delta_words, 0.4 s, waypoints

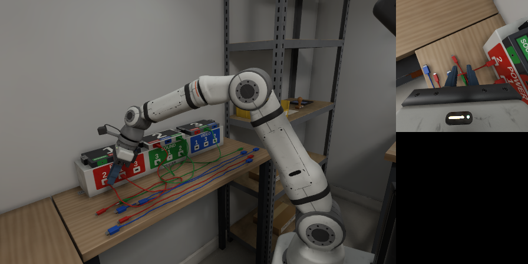R -307 379 694, -47 86 -19, -38 0 93, 22. Camera 481, -1 31 95, 100 5 0

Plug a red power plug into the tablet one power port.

R left 23 near 32 ccw 22
